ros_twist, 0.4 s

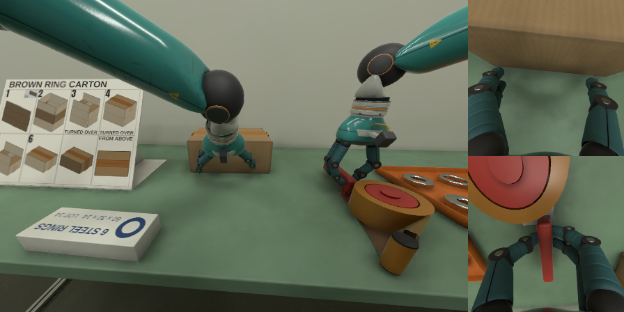R 492 -328 40, 1 1 -100, 26 97 1, 15, tips 0 -18 145, 12 14 146, -12 15 146. L 593 -45 43, 63 -8 -77, -12 -99 1, 126, tips 0 74 146, 12 -73 147, -12 -74 146. Base. Head -8 22. Camera 200 -13 230, 92 -13 -37, -14 -99 0

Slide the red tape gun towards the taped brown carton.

right_twist: {linear: {x: 0.006, y: 0.050, z: 0.003}, angular: {x: 0.00, y: -0.01, z: 0.60}}
right_gripper: {position: 0.001}
right_thumb: {thumb_x: 0.000, thumb_y: 0.000, thumb_z: 0.000}
right_index: {index_x: 0.000, index_y: 0.000, index_z: 0.000}
right_middle: {middle_x: 0.000, middle_y: 0.000, middle_z: 0.000}
left_twist: {linear: {x: -0.083, y: 0.037, z: 0.058}, angular: {x: -0.12, y: 0.19, z: 0.42}}
left_gripper: {position: 0.101}
left_thumb: {thumb_x: 0.000, thumb_y: -0.035, thumb_z: 0.000}
left_index: {index_x: 0.000, index_y: 0.032, index_z: 0.000}
left_middle: {middle_x: 0.000, middle_y: 0.034, middle_z: -0.001}
cmd_vel: {linear: {x: 0.000, y: 0.000}, angular: {z: 0.000}}
head: {pan: 0.00, tilt: 0.00}
